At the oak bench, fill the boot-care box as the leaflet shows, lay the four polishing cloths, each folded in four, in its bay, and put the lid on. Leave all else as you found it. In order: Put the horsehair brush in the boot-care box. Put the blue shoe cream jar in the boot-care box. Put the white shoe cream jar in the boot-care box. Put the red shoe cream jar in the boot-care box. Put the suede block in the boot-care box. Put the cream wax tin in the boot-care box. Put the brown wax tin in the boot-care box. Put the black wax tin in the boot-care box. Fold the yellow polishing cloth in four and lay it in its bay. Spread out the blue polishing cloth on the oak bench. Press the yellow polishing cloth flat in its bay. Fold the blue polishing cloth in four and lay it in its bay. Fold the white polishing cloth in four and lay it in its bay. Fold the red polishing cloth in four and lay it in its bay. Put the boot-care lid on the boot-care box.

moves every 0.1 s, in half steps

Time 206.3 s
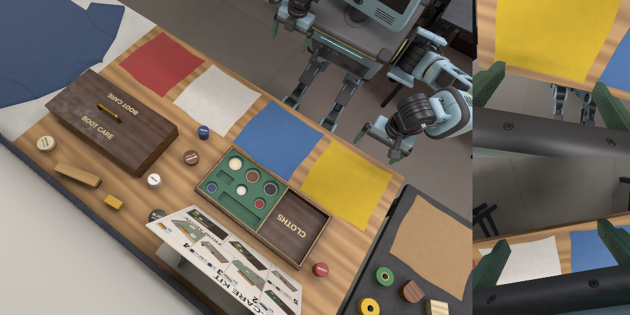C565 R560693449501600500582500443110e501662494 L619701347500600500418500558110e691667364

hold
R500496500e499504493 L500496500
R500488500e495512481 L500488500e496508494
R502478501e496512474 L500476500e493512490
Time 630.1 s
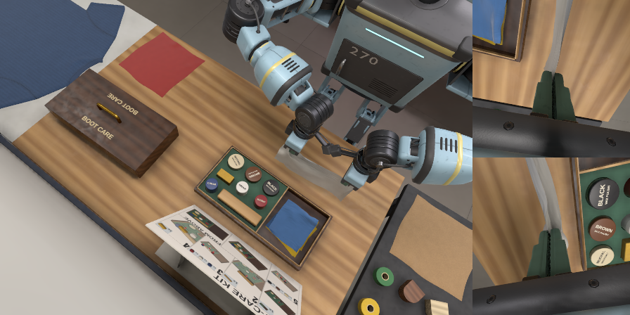C565 R558705348500600501441500419002e514639410 L595705324500600500559500581002e668630307

hold
hold
hold
hold
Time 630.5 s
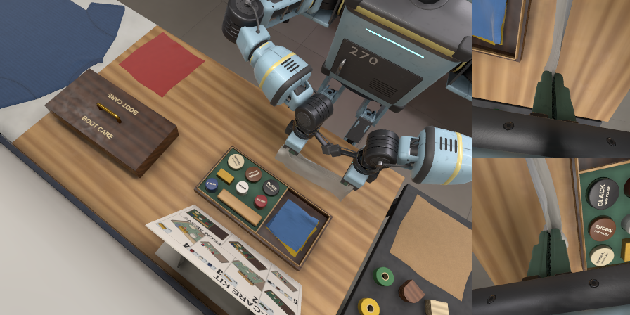C565 R558705348500600501441500419002e514639410 L595705324500600500559500581002e668630307

hold
R500500500
R500504500 L498504499
R499512497 L499512497
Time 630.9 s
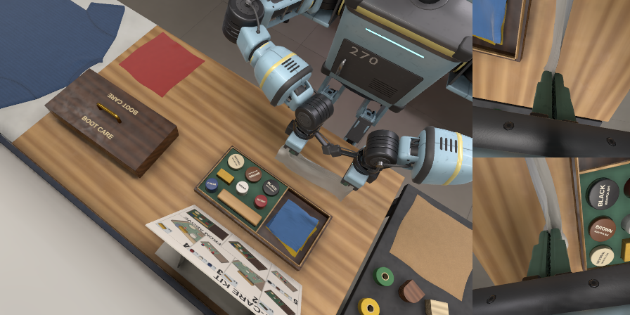C565 R558705348500600501441500419002e514639410 L595706324500600500559500581002e668630307

R497522497 L499524497
R500530500498500499500 L502532501
R506534507 L506536507
R512532518 L511532516
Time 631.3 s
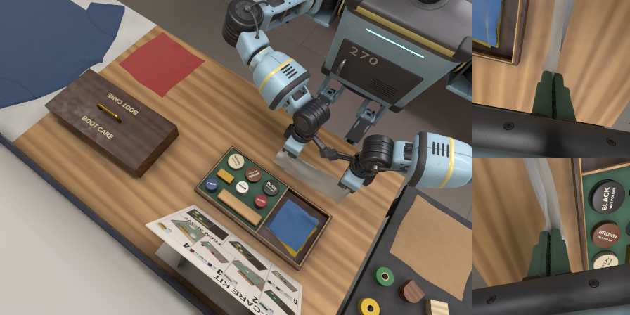C565 R558711348500600500441500419002e514642410 L595712324500600500559500581002e667634307

R516528522497498501500 L516528522497500501500
R517526525495500502500 L517526525495500502500
R519522526493500506500 L517524525493500506500
R519520526490500507500 L517522525490500509500e507496499
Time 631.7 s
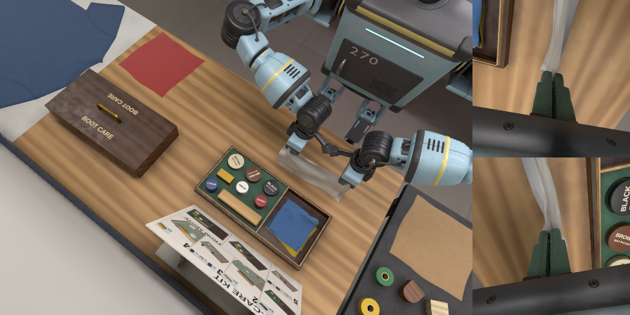C565 R561717352498600497441497419002e513644411 L598717328498600497559503581002e668636306

R520520524488500508500 L518520523487500510500
R518520523487500510500 L516520522485500509500
R516522522485500509500e503500499 L516522522485500509500
R516524522485500509500 L516524522485500509500
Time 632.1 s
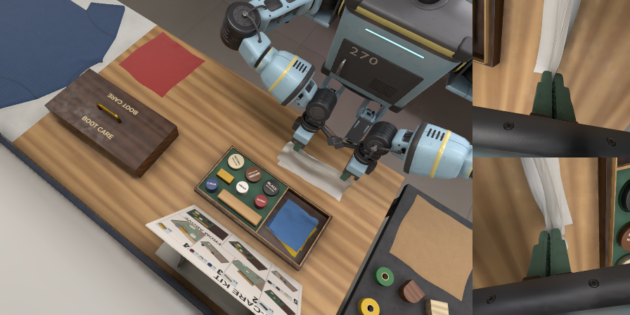C565 R566722358491599487442484420002e513645411 L603723334491599486558517580002e668636306

R516524522484500511500 L515524522484500511500
R516526522484500511500 L515526522484500511500
R515524522484500511500 L515526522484502511500
R515524522486500511500 L515526520484502511500
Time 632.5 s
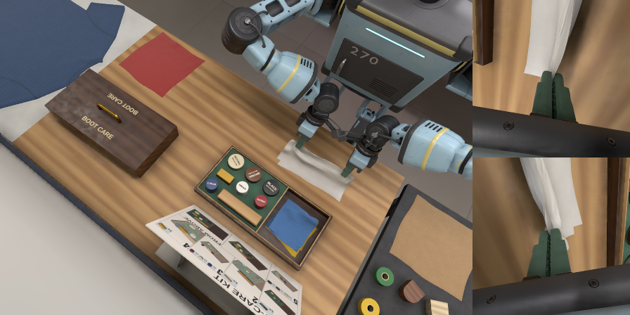C565 R569728363482595475444470423002e514649409 L606728339482595475557530577002e666640306

R515526520487500510500 L515528520486500511500
R516526518488500508500 L514528519487500510500
R515528520489500506500 L514528519488500508500
R514528519488500508500e516528483 L514528519490500507500
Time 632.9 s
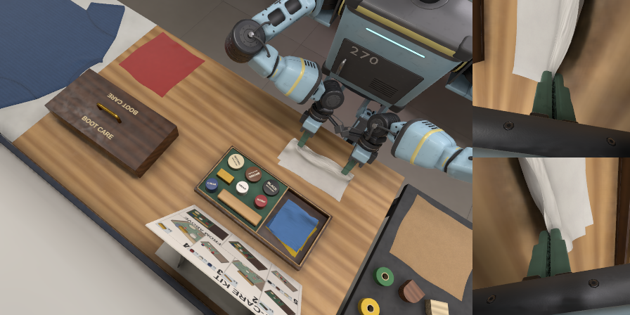C565 R572734367476591467446459426002e517655406 L609734343475591466554542573002e663647307

R514526519490500507500e518526484 L512528518490500507500
R511520514491500505500e515524487 L510522513490500507500
R507514510494500504500 L507514510
hold
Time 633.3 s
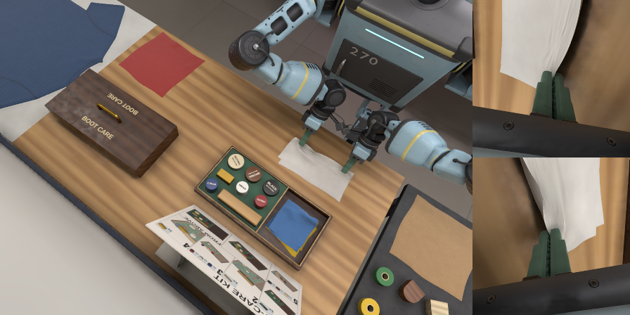C565 R574739370472588461448452429002e520660403 L612739346472588461552548571002e660655308

hold
hold
R500500500500500500517 L500500500500500500517
hold
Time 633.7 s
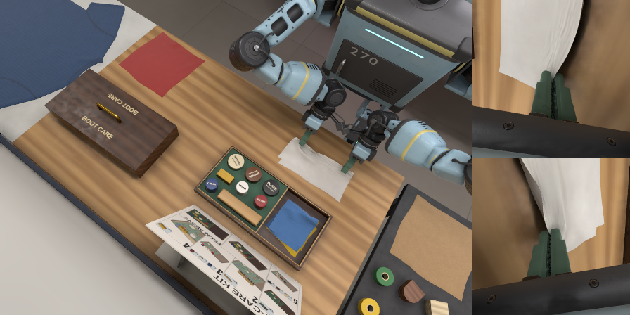C565 R575739371472587461448452429002e520660403 L611739346472588461552548571010e660655308

hold
hold
hold
hold
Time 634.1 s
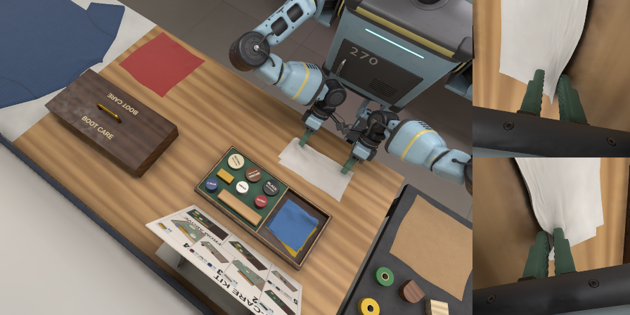C565 R575739371472587461448452429009e520660403 L611739346472588461552548571019e660655308

hold
hold
hold
hold
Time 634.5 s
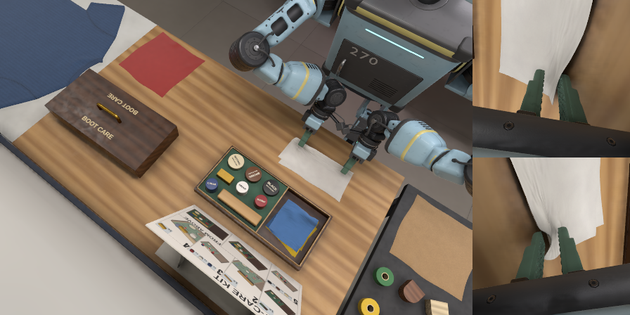C565 R575739371472587461448451429019e520661403 L611739346472588461552548571019e660655308

R504494506503500499500 L504492506503500499500
R509484515506500496505 L510482513506500496505e500482500
R510472517510500491500 L512472516510500493500e505470498
R509466515516500489510 L511466516513500490506e511464496
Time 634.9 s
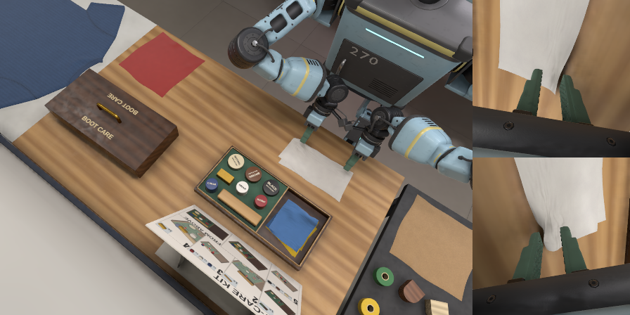C565 R576734373476591466446458427030e519658404 L614734349475591466554542573030e660651307

R506462507518500488500 L507464510519500486500e520454494
R499464502521500487503 L502464501522500484503
R499468497518500488500 L497466497518500488500
R499478497513500490500 L498478499512500492500
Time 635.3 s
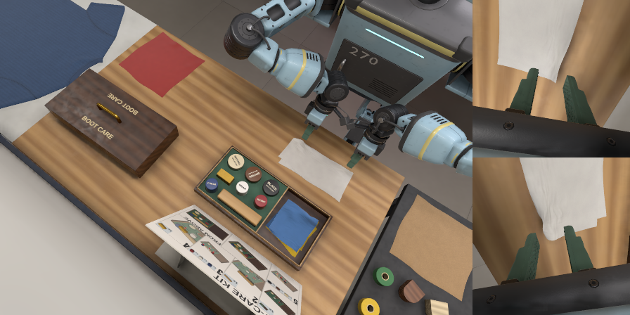C565 R577727374484596478443472422033e515651407 L614728350483596478557528577033e665641306

R498488499 L500490500507500494500
L498496499
hold
L500500500
R500500500500502500500
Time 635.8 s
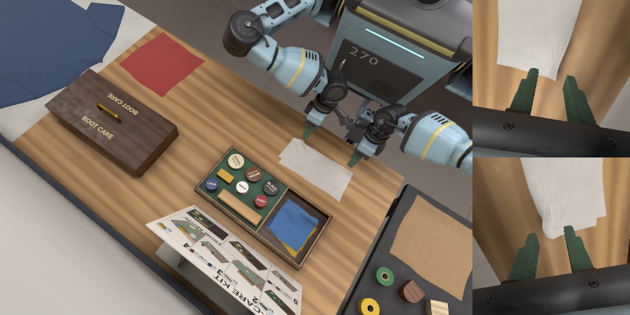C565 R577726374486597480443476422033e515650408 L614726350486597480558524578033e666640306

R502500501498508499500 L497498497501508498500
R502500501495516498504 L492496492504516495504
R500498500493522495500 L488494488508524492500
R500496500492528494500 L487492485509530489500
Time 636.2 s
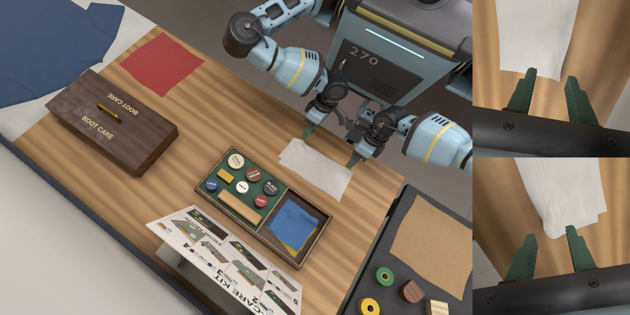C565 R577725374486597479434474429037e514651409 L612725348487598485567520572037e667638306

R499496502489530495500 L487492485509530489500
R499498502489530495505 L485492485509532489505
R502498501489530495500 L485492485507532488500
R504498500491530496500e504510495 L484492486509532489500
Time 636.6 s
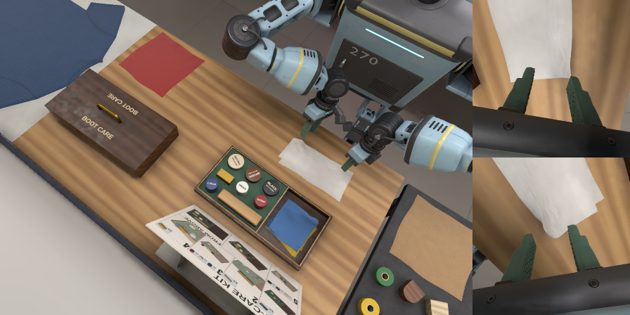C565 R577725374484595474419472448042e514655410 L609724345494600494583509555042e668635306

R505498498491532496500 L483494488509532489500
R506498496490532493504 L481496488508532491504
R508500497490530493500 L480500487508532492500e483500504
R509500495490530493500 L475498487506534496500
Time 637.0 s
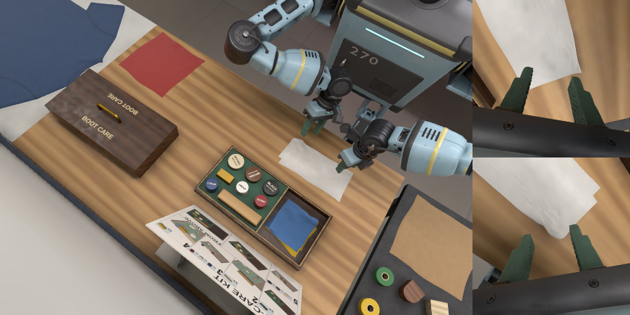C565 R578724374481594471408472471046e515658409 L605723342500600501594499533046e665634307

R513502495491530492500 L473500488505534498500
R514502493489532491504e510518491 L470502489507534499504
R514504493489532491500 L467504490507534499500
R515504491491530492500 L467504490507534499500
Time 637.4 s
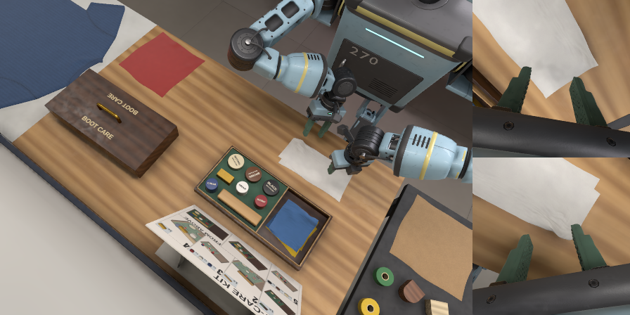C565 R581725372480593468403476493050e518663407 L599723340502600505599497511050e661636308

R515504491491532492500 L469504491507534499500
R516504489489532491505 L469504491507534499504
R516504489489530491500 L470506493505534498500
R516504489491530492500 L473508497505534498500e472512510
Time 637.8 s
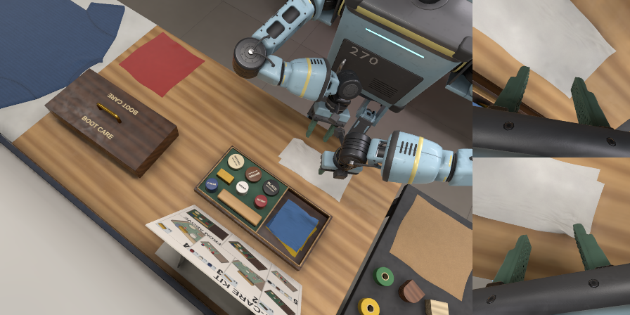C565 R585726370478591466404484521055e521669405 L591724338506599510598496481054e656640309

R519506482491532492500e524520484 L470512500508534501500e469514511
R524510475491532490500e528508475 L468516503508534501500
R526514466491530490500e531500470 L467522510509534500500
R524514460491528492500e531506474 L467524516511532500500
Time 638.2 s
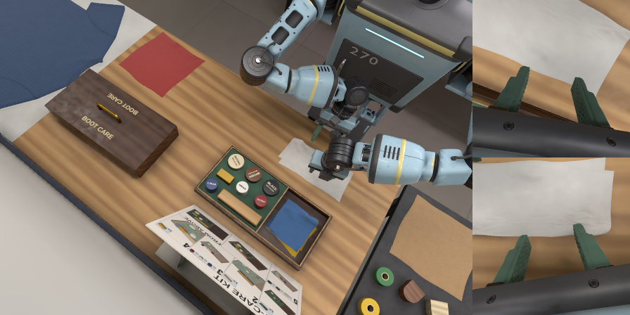C565 R589728365476590465411493545055e527672400 L584728339510599514590497456054e648645312

R519512467492524492500e526514485 L474520515508524501500
R514508478494518493500 L482514512505518502500
R507504488 L490508507
hold
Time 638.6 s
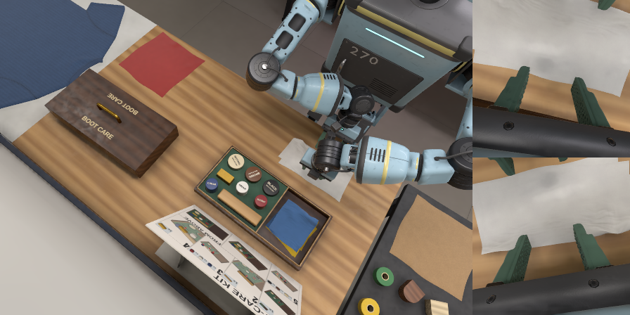C565 R592730359475590464418499557055e532675398 L580731342511598518583501444054e644649314

L501500498500500500500
hold
hold
R500508500 L500508500
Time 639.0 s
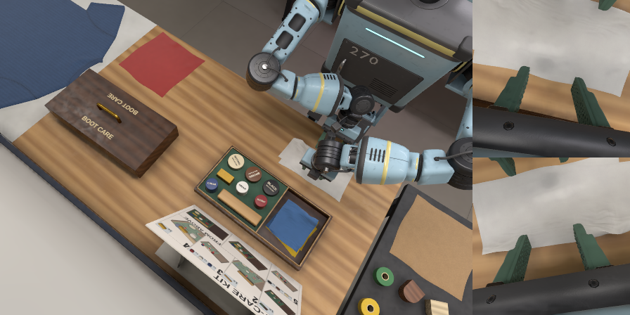C565 R592730359475590464417499556055e532674398 L580731342511598518583501444054e644649314

R500516500500502500500 L500516500500502500500
R500524500 L499524502
R501528498500502500500 L499528502500502500500
R500528500 L502530501
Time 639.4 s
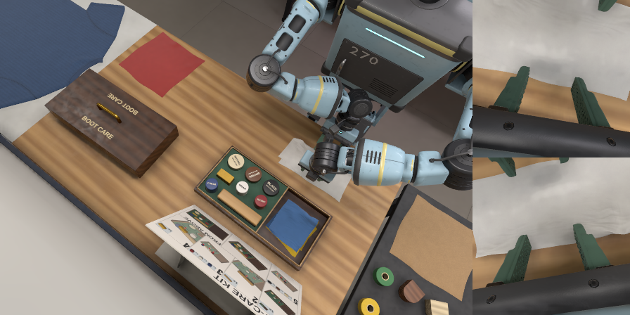C565 R592734359474590465418499557055e532677398 L580735342511598518582501443054e643653315

R500526500 L500528500
R500522500 L499524502
R500516500 L499518502
hold
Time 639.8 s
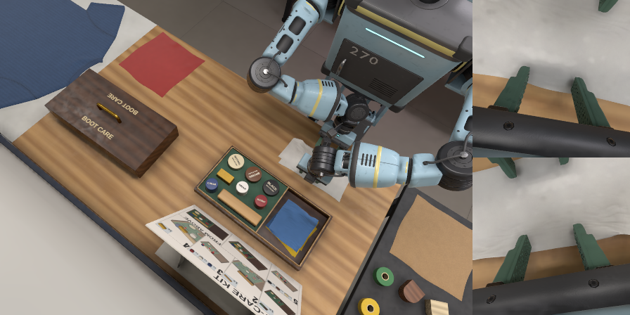C565 R592739359474590465418499558055e533680399 L580741342511598518582501443054e643656316

R500502500 L500502500
hold
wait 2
L500502500
R498502499 L500506500
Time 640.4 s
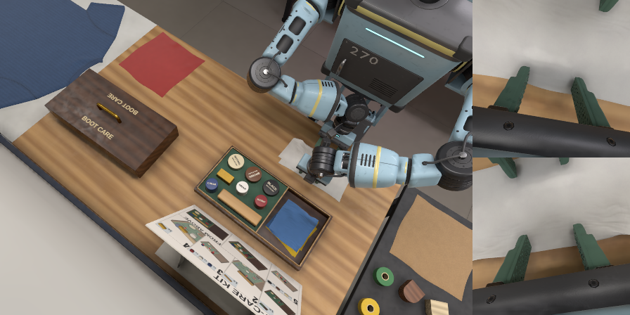C565 R592740359474590465418499558055e533680399 L580741342511598518582501443054e643656316

R499506497 L502508501
R499508497 L502506501
R499506497 L502506501
R498506499 L502508501
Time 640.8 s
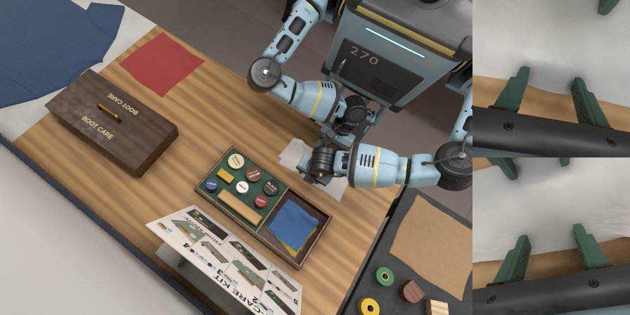C565 R592741358474590465418499558055e533680399 L580742342511598517582501443054e643657316

R498506499
R497506497
hold
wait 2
R499506497 L502506501
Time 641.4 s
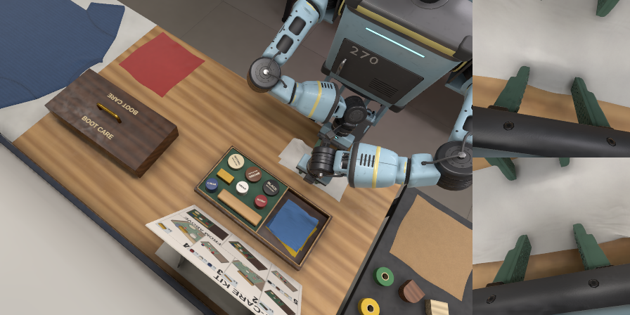C565 R592742358474590465418499558055e533680399 L580742342511598517582501443054e643657316

R499506497502500501495 L502506501499500497496
hold
R498506499500500500500
hold
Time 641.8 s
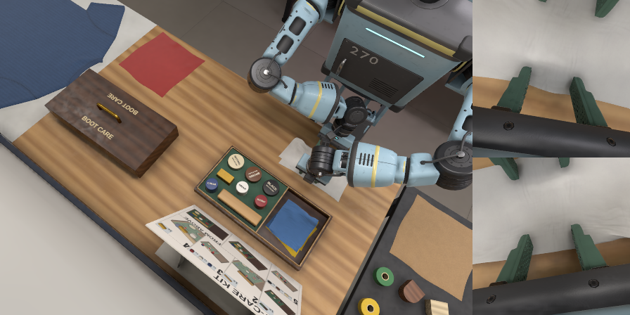C565 R592742358474590465418499558050e533680399 L580742342512598517582500443050e642657316

R498506499500500500495 L503506499500500500494
hold
R498506499500500500494 L503506499501500498495
hold
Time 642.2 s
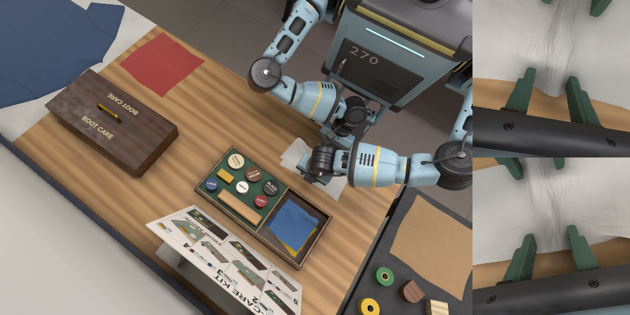C565 R592742358474590465418499558040e533680399 L580742342511598517582500443040e642657316

R497506501502500501495 L502508501500500500495
hold
R498506499500500500495 L503506499501500498495
hold
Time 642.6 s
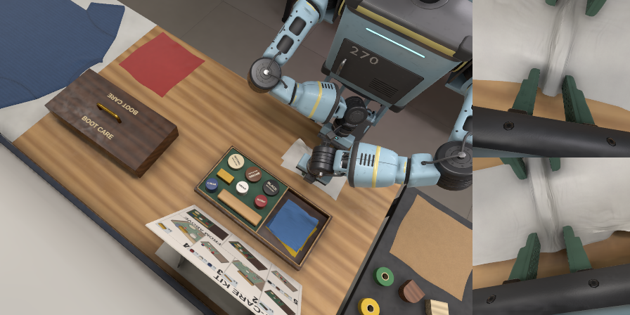C565 R592742358474590465418499558030e533680399 L580742342511598517582500443030e642657316

R497506501502500501494 L500508500500500500495
hold
R498508499500500500495 L503506499501500498495
hold
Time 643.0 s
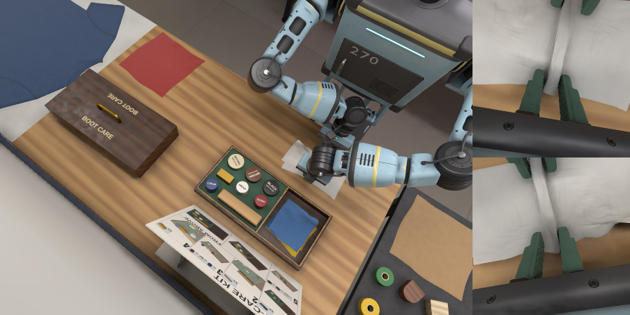C565 R592742358474590464418499558020e533680399 L580742342512598517582500443020e642657316

R497508501502500501495 L501506498500500500495
hold
R497506501502500501494 L503508499500500500495
hold
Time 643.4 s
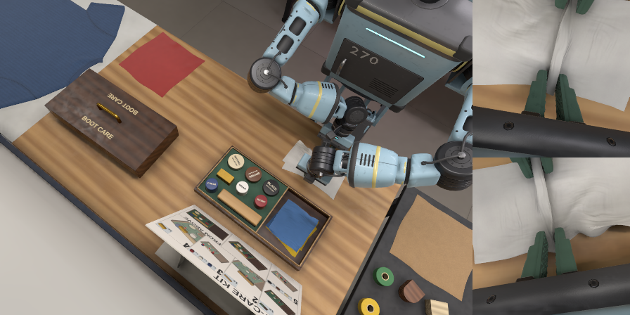C565 R592742358473590464418499558011e533680399 L580742342511598517582501443013e643657316

R497508501503500499495 L500506500501500498494
R498508499503500499495 L500506500501500498494
R500508500 L500506500500500500494
R500506500500500500500 L500508500500500500494
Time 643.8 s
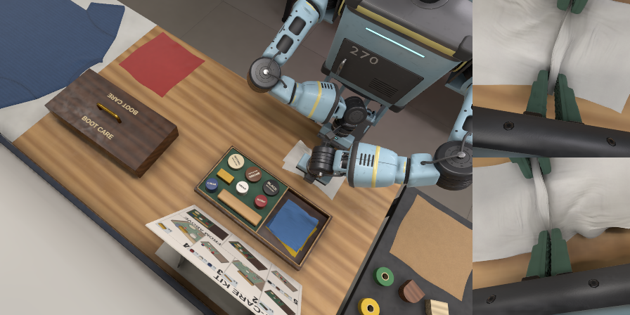C565 R591742358474590465418499558003e533680399 L580742342512598517582500443011e642657316

L500506500500500500495
R500508500
hold
hold
L500508500
R500506500
hold
R500508500 L501506498
hold
hold
L500508500
hold
hold
L500506500
hold
R500506500
hold
hold
R500508500 L500508500
hold
hold
L500506500
hold
hold
L500508500
R500506500
hold
R500508500 L500506500
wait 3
L500508500
hold
R500506500
hold
R500508500 L500506500
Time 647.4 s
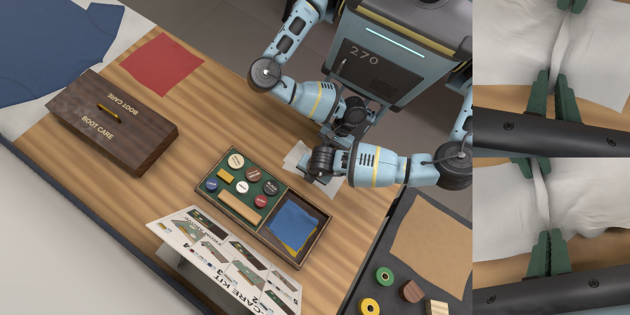C565 R591742358473590465418499558003e533681399 L580742342512598517582500443011e642657316

hold
hold
hold
L500508500
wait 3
L500506500
hold
R500506500
hold
hold
R500508500 L500508500
hold
hold
L500506500500500500505
L500504500500500500510
L498502499500500500506
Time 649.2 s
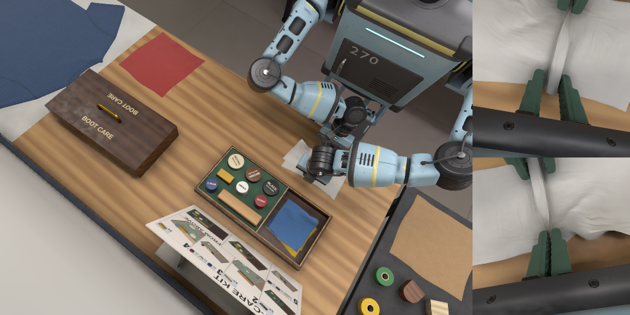C565 R591742358473590465418499558003e533681399 L580742342512598517582500443020e642657316

L498500499500500500503
L497500501
L495500502500500500506
L495500502
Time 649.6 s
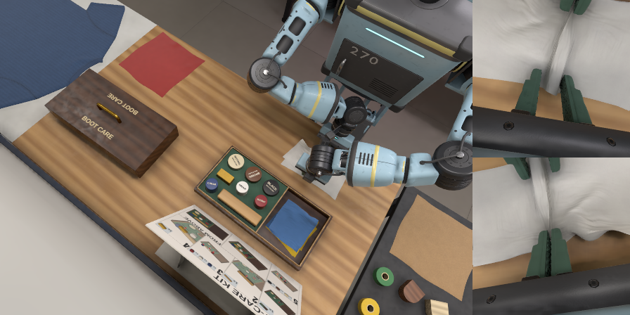C565 R591742358473590465418499558003e533681399 L579742343512598517582500443026e642657316

L497500503
L497500501
hold
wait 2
L500502500
